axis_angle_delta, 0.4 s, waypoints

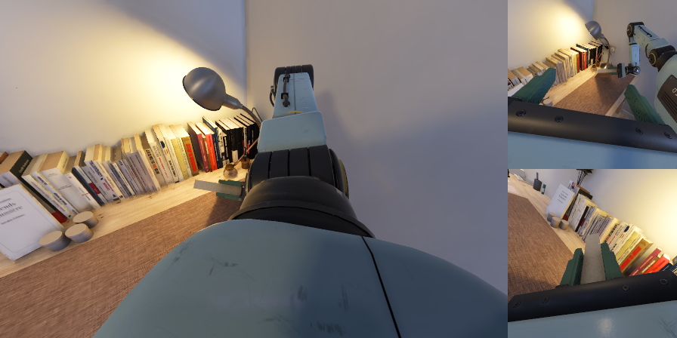R 212 -430 191, 100 -2 -1, -1 -75 67, 28. L 437 89 546, -13 -96 -23, -97 17 -16, 110. Camera 39 -85 562, 16 -77 -62, -98 -20 0

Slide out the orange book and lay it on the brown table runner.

right position: 0.0 5.0 -5.4; rotation: -1.00 0.02 -0.02 17.9; gripper: 0.0
left position: 0.0 0.0 0.0
